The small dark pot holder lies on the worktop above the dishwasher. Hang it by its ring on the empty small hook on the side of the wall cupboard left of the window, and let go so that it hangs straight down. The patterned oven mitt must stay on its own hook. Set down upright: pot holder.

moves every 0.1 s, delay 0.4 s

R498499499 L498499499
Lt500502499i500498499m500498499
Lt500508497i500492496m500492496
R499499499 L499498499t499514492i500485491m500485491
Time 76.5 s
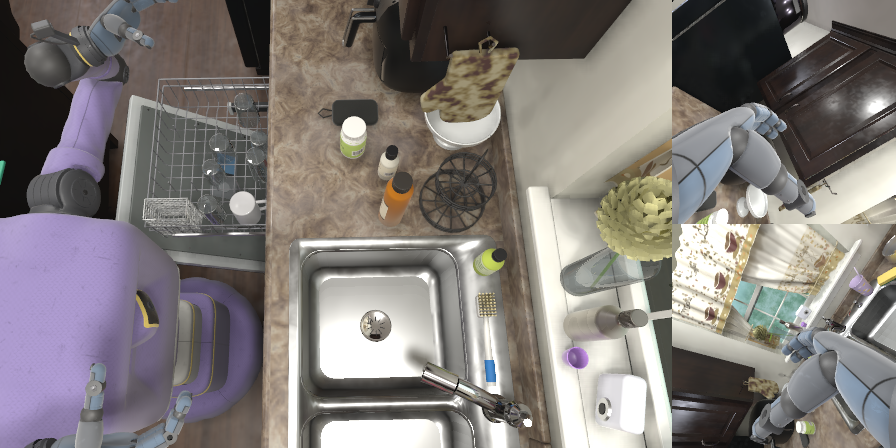C573 R443646243542488590586537465083t517489604i526592607m507592607e424690160 L429660384596483478477496403083t517511604i526408607m507408607e371731408

Lt498516489i500484489m500484489
Lt499513490i500486490m500490492
Lt499508493i500492493m500492493
Lt500504496
hold
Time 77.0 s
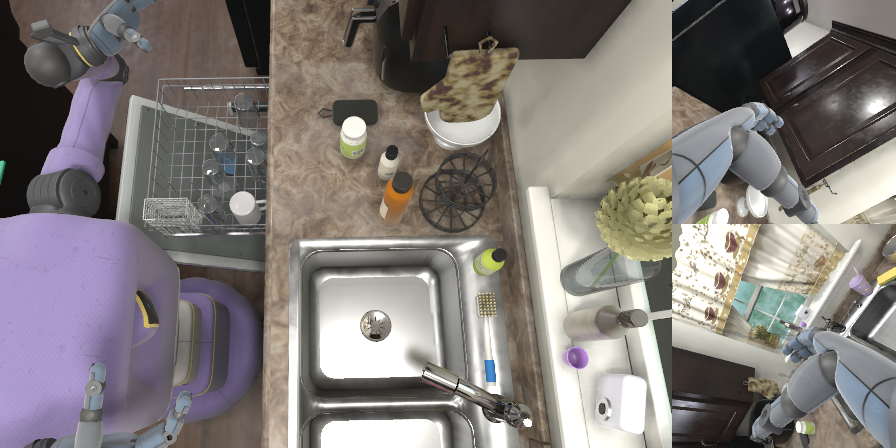C573 R443646243542488590586537465083t517489604i526592607m507592607e424690160 L429660384596483478477496403083t516520600i526398601m507398601e371731408

hold
R499502499 L499502499
R500509499e505512502 L500509499t501500500e513513499
R500516499e508520504 L500516499e520520498
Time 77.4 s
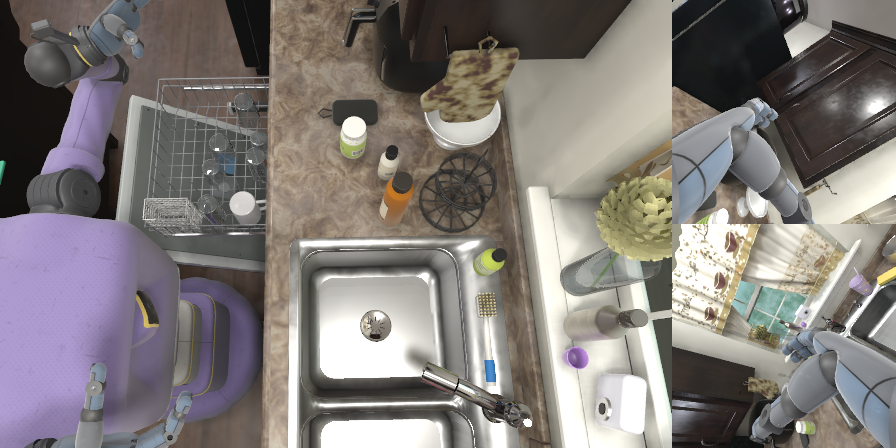C573 R443646243542488590586537465083t517489604i526592607m507592607e424690160 L429660384596483478477496403083t515531591i526388593m507388593e371731408

R501518499e508520504 L500517499t501500499e519521498
R497512499e505514503 L498513500e517516498
R494504499e503507502 L495505499e516508497
Le510503498
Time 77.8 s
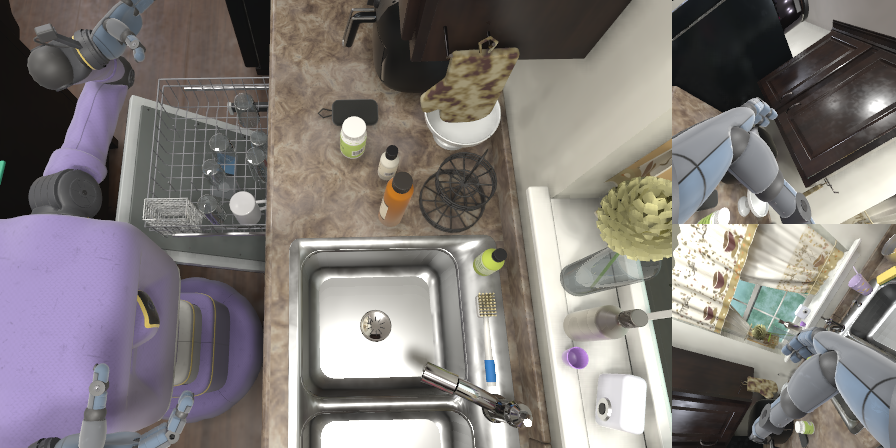C573 R443649243542488590586537465083t517489604i526592607m507592607e424692160 L429664384596483478477496403083t516531591i526387592m507387592e374733408

hold
hold
hold
hold
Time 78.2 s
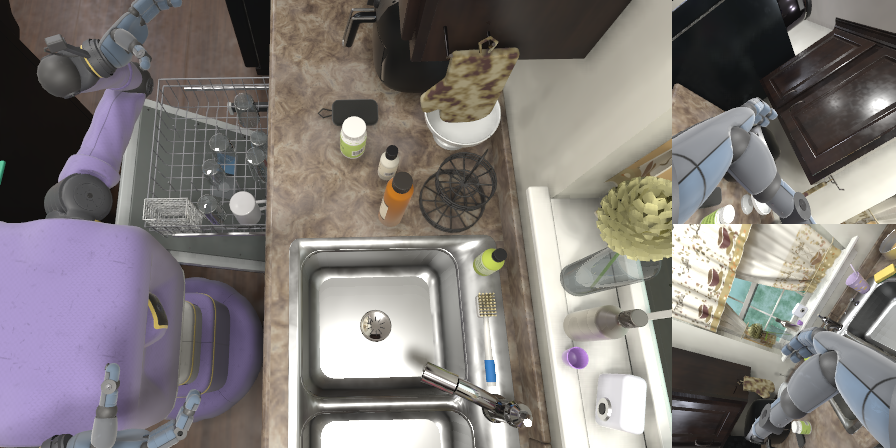C573 R444654243542488590586537465083t517489604i526592607m507592607e427698162 L429669384596483478477496403083t517531590i526387592m507387592e381740407

hold
L498498499
hold
hold
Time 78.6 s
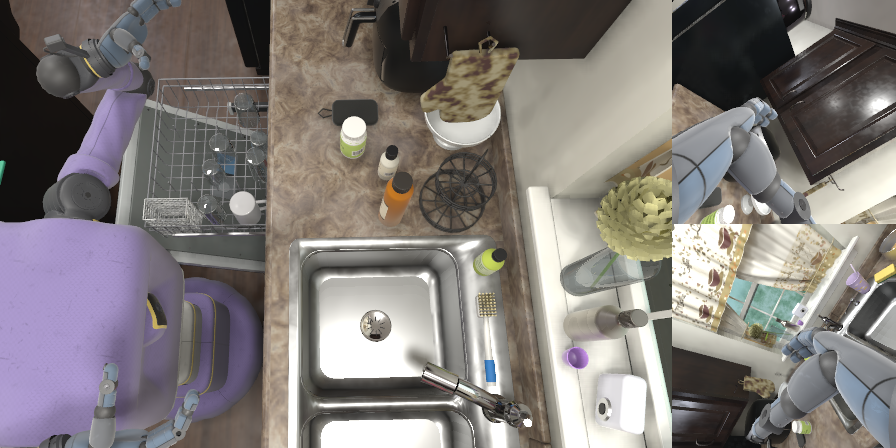C573 R443654243542488590586537465083t517489604i526592607m507592607e427698162 L429669384596483478477496403083t517531590i526387592m507387592e382740407

hold
L506507502500499502500t500499501
L514516506501499504500t500496503i500503502m500502501
L521523509501499506500t500498503i500504503m500504503
L525528511501498507500t500495504i500505503m500502502
L528531512501497508500t500488508i500511505m500505503
L530533512501497509500t500498502i500504504m500504504
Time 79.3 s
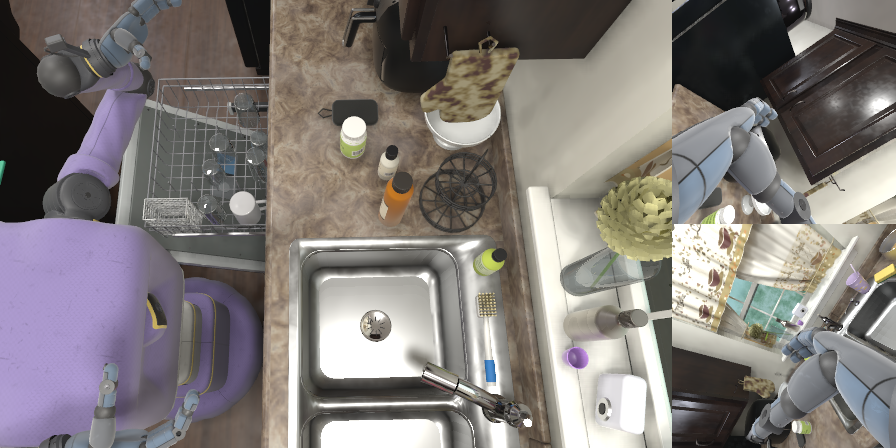C573 R443654243542488590586537465083t517489604i526592607m507592607e427698162 L430670385597485479478496403083t517531590i526387592m507387592e383741406

L530535513501498509500i500503503m500503503
L529535513501498509500t500503499i500502503m500502503
L528536513501497510500t500500501i500504503m500504503e494520494
L526538513502497510500t500498502i500505503m500505503e492517494
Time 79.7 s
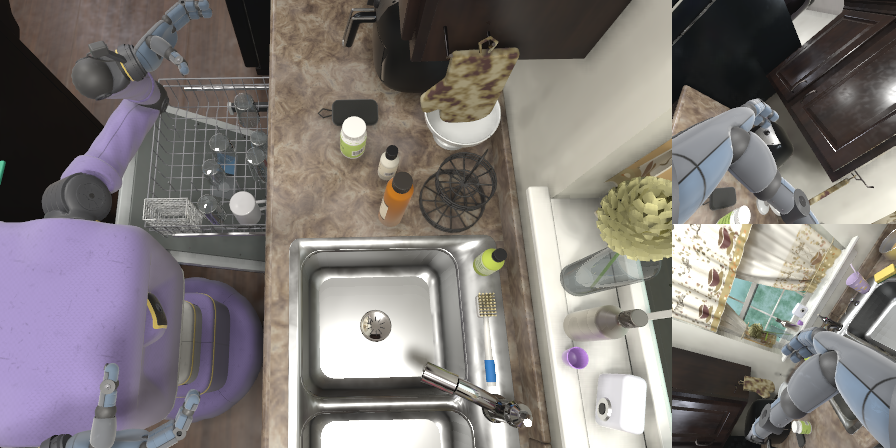C573 R443654243542488590586537465083t517489604i526592607m507592607e427698162 L441682390598495481481495402083t517525595i526392595m507392595e387753403

L524539512502497510500t500496503i500504503m500504503e493517494
L522540512501497510500t500496502i500503502m500503502e493515494
L520541512501497511500t500496502
L518542512501497511500t500496502i500502501m500502501
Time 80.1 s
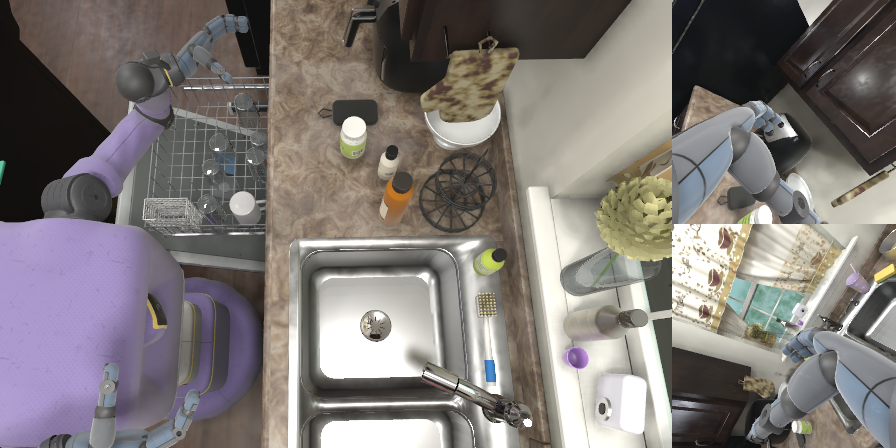C573 R443654243542488590586537465083t517489604i526592607m507592607e427698162 L455699396598509485485495401083t517524596i526396599m507396599e387763399

L517543511501497511500t500495502i500506502m500503501
L515543511502497511500t500501500i500501501m500501501e492507497
L513543511502497512500t500499501i500502501m500501501e492505498
L512544511502497512500t500491503i500507502m500503501e495505498
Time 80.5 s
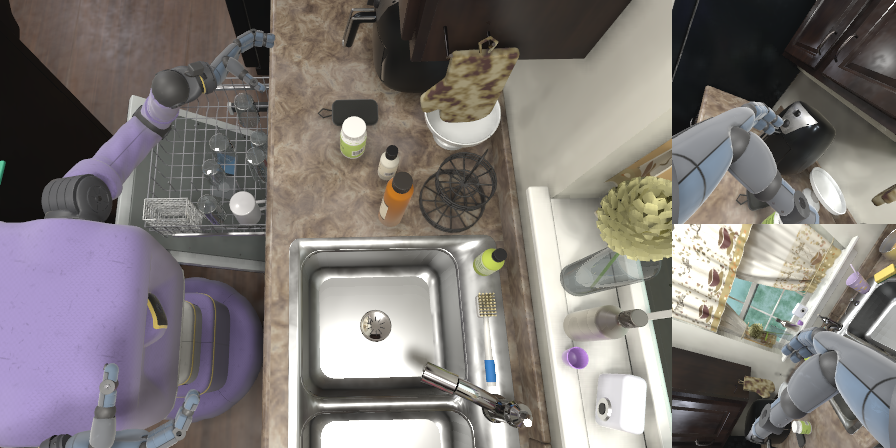C573 R443654243542488590586537465083t517489604i526592607m507592607e427698162 L464715401597523489490495401083t517521599i526400602m507400602e383770396

L512545511501497511500t500499500i500499499m500499499e497505497
L512545511501496511500i500498499m500498499e499504497
L511540510502497511500t500505498e502502498
L509535508502498510500e504502498
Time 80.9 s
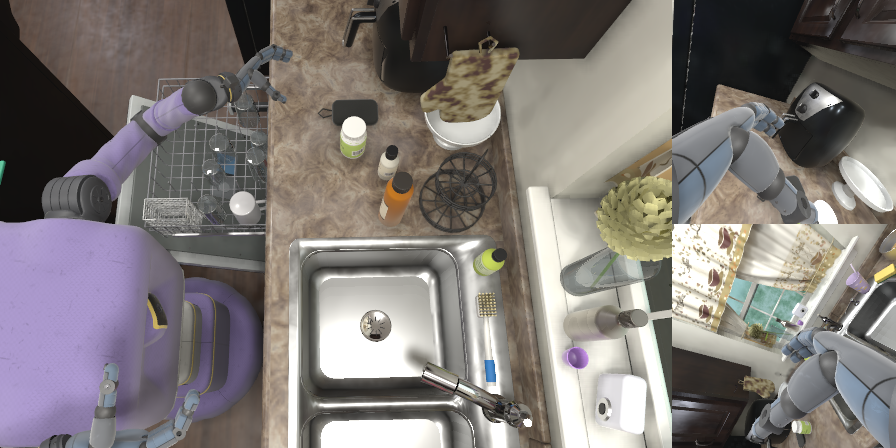C573 R443654243542488590586537465083t517489604i526592607m507592607e427698162 L473738407591542494495497400083t517518600i526403603m507403603e380774394

L507529507501498508500e505502498
L506522505501498506500e505501498
L503511502
hold
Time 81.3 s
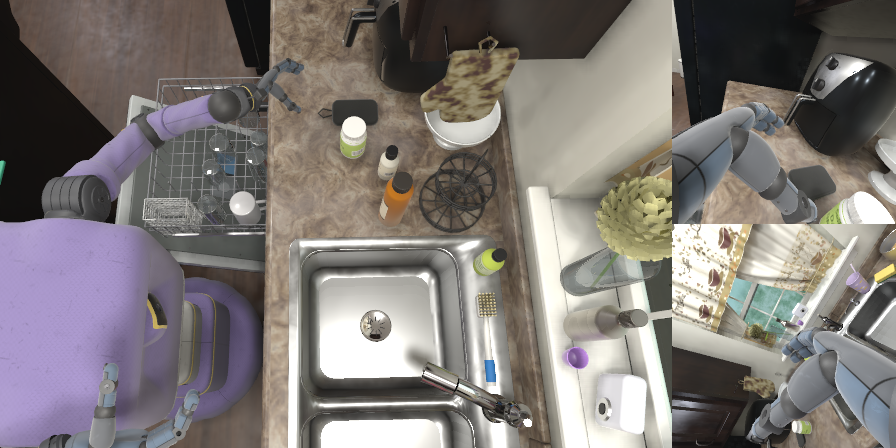C573 R443654243542488590586537465083t517489604i526592607m507592607e427698162 L478759412582557500500499400083t517516601i526402603m507402603e379776393

hold
hold
hold
hold
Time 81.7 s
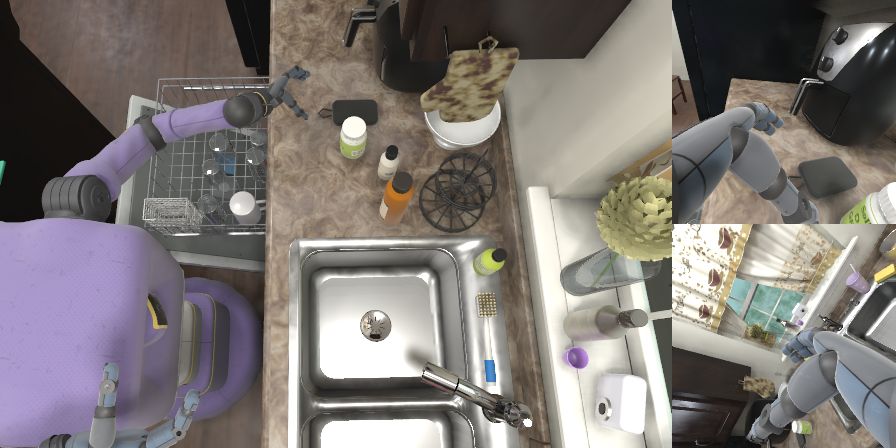C573 R443654243542488590586537465083t517489604i526592607m507592607e427698162 L481769415577564503503500400083t517518600i526402603m507402603e380777393

L498497499
hold
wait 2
L507502501500500504500
L516506503499500509500
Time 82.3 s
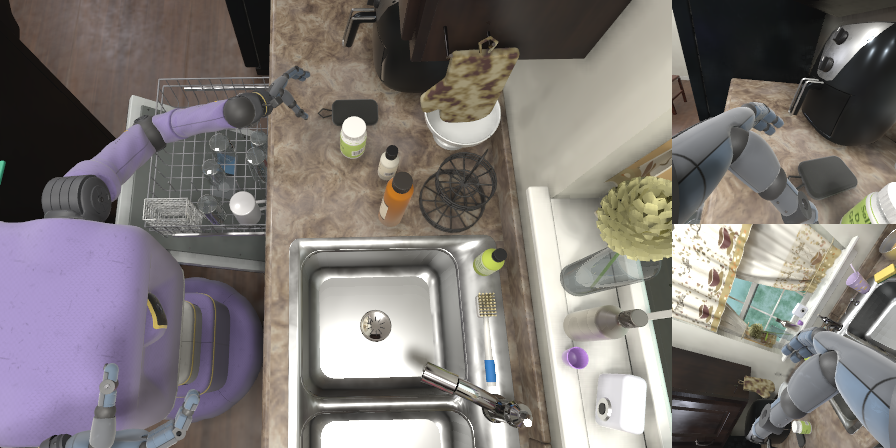C573 R443654243542488590586537465083t517489604i526592607m507592607e427698162 L481769414577564503503500400083t517518600i526402603m507402603e380777393

L524509506499500512500
L528512507500501514500
L531514507500501515500
L533514507500501516500
L533515506500501516500
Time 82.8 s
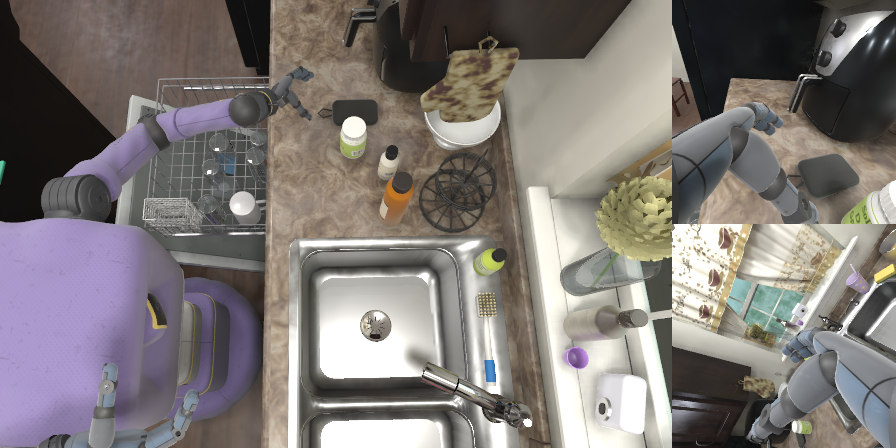C573 R443654243542488590586537465083t517489604i526592607m507592607e427698162 L484771415572569502503500400083t517518600i526402603m507402603e385775393

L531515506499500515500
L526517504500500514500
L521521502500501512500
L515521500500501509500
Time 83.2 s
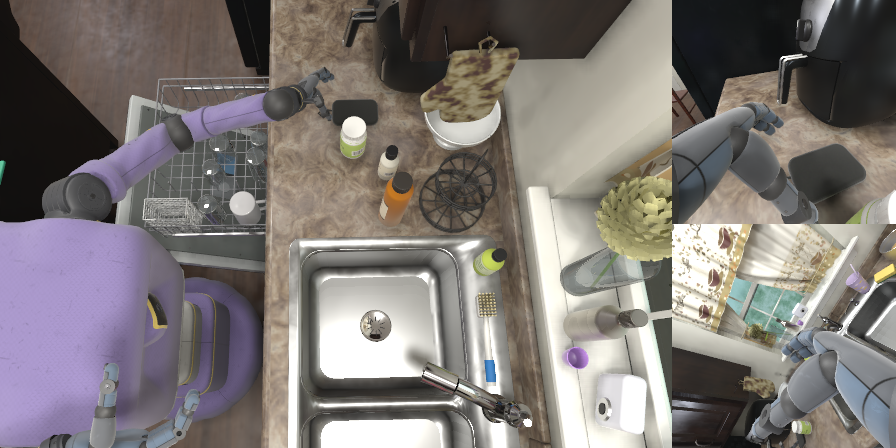C573 R443654243542488590586537465083t517489604i526592607m507592607e427698162 L498778419555584501502500400083t517518600i526402603m507402603e403769389

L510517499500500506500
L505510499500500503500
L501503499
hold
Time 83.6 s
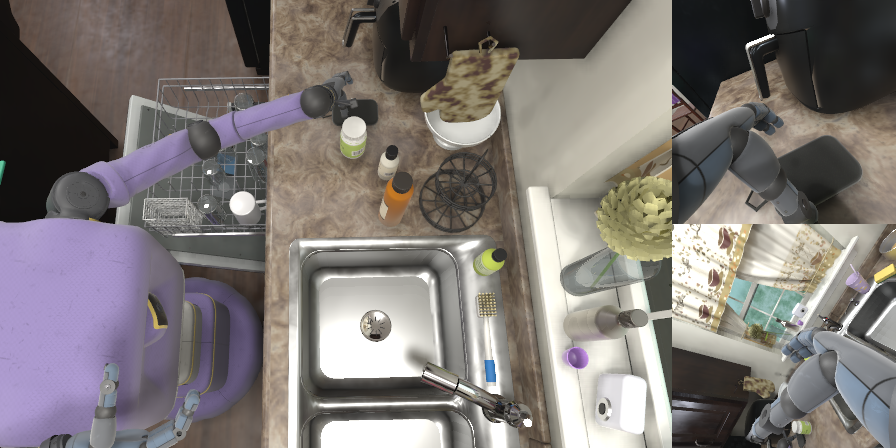C573 R443654243542488590586537465083t517489604i526592607m507592607e427698162 L509787421535594500501500400083t517518600i526402603m507402603e421760379

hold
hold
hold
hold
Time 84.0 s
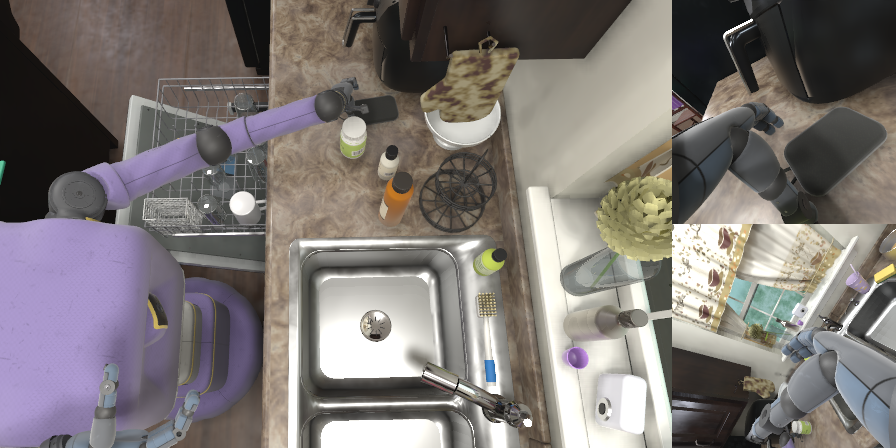C573 R443654243542488590586537465083t517489604i526592607m507592607e427698162 L513792421529596500501500400083t517518600i526402603m507402603e426757375

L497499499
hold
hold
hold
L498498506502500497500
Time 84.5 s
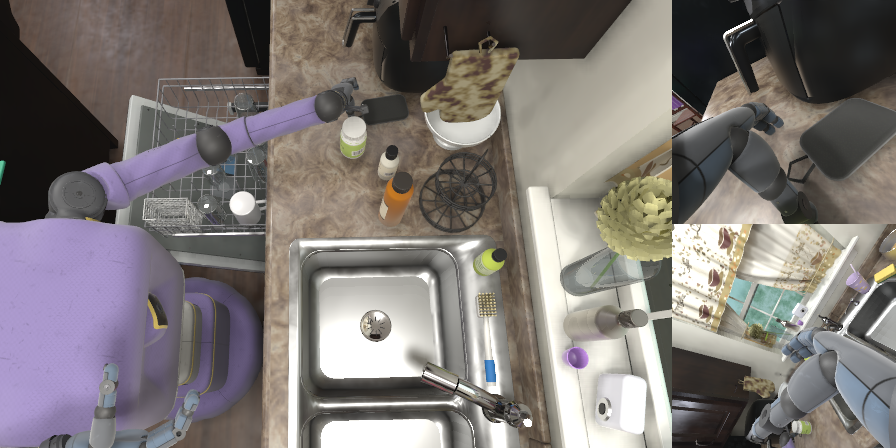C573 R443654243542488590586537465083t517489604i526592607m507592607e427698162 L513792421530596500501500400083t517518600i526402603m507402603e426757375

L498499514504500493500
L498501520505500490500
L498501521505500489500
L497500519505500490500
L498500515504500492500
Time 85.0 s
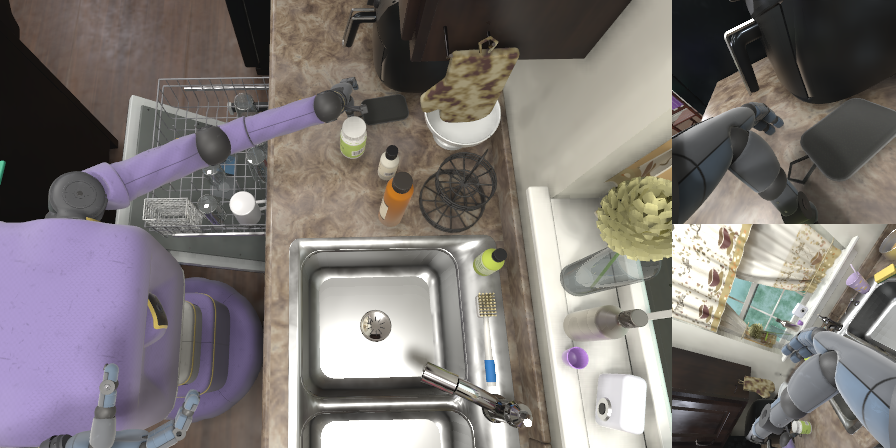C573 R443654243542488590586537465083t517489604i526592607m507592607e427698162 L512792422531595501501501400083t517518600i526402603m507402603e425758375

L498499508502500495500
hold
hold
L499498499
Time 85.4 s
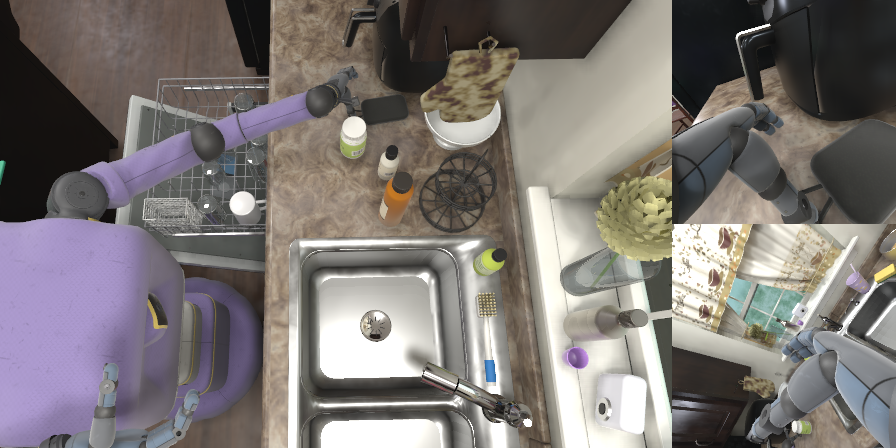C573 R443654243542488590586537465083t517489604i526592607m507592607e427698162 L512793431545589508501508400083t517518600i526402603m507402603e420761379

hold
hold
hold
L499500498
L500503498
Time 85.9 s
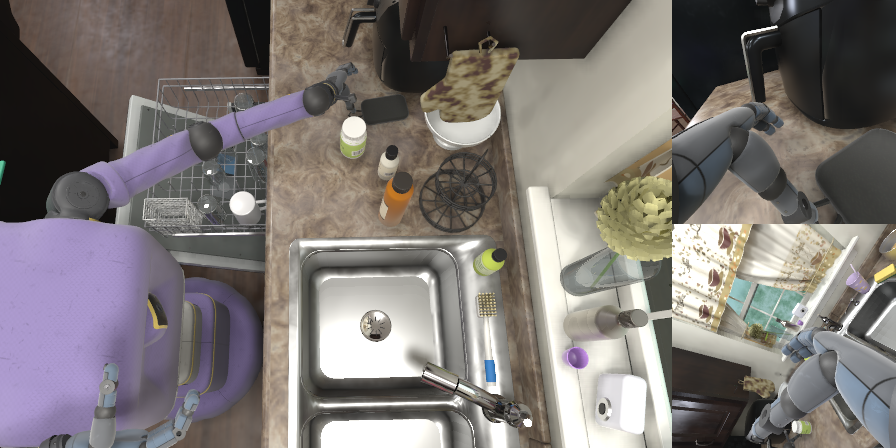C573 R443654243542488590586537465083t517489604i526592607m507592607e427698162 L512793434549587509502510400083t517518600i526402603m507402603e419762380

L500504498
L499504499
L498504499
L498504499
L499504500
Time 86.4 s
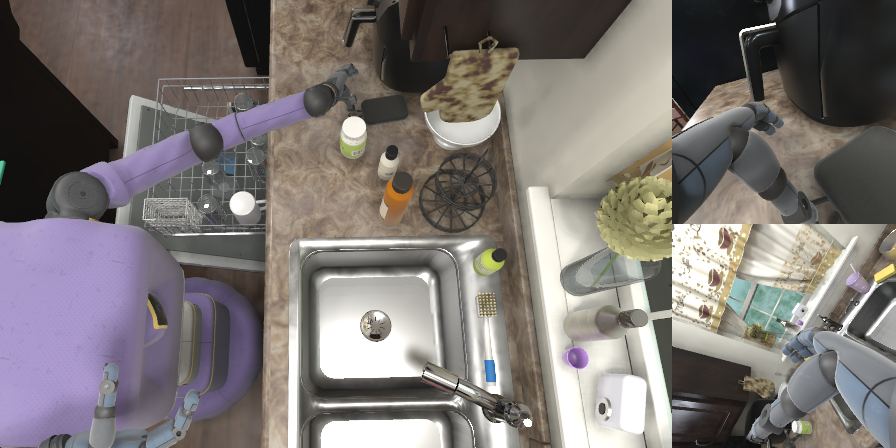C573 R443654243542488590586537465083t517489604i526592607m507592607e427698162 L513795433549587509502509400083t517518600i526402603m507402603e420762379

L499504500
L498498499
hold
Lt499499501
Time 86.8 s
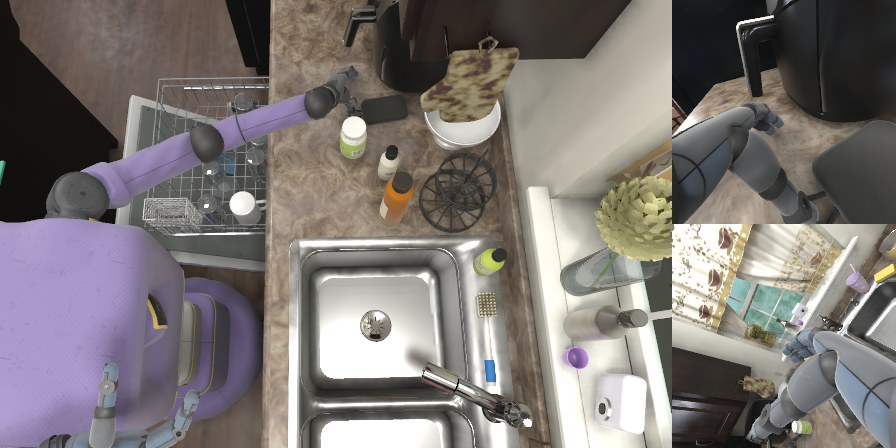C573 R443654243542488590586537465083t517489604i526592607m507592607e427698162 L513797433549587509502509400083t517518600i526402603m507402603e420762379

hold
hold
Lt499499500
hold
L497497500
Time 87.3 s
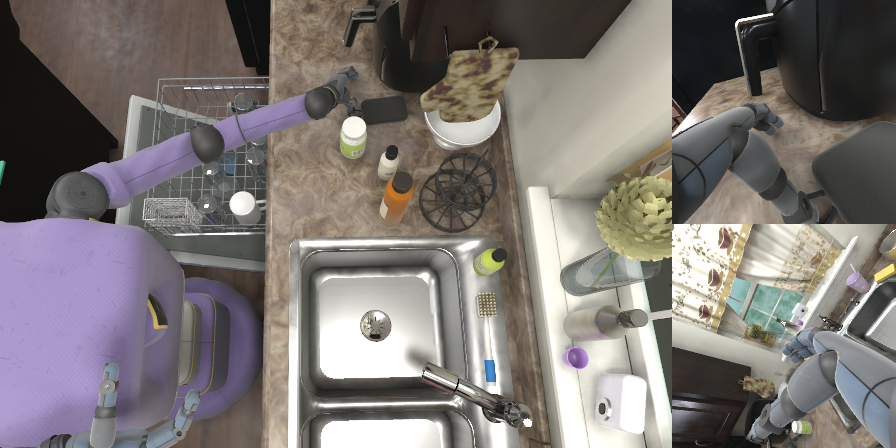C573 R443654243542488590586537465083t517489604i526592607m507592607e427698162 L513797433549587509502509400083t517518600i526402603m507402603e420762378

L494496500t498499500
L489496501t499500500
L483497502
L476498504t500501500
L471498504
L468498504
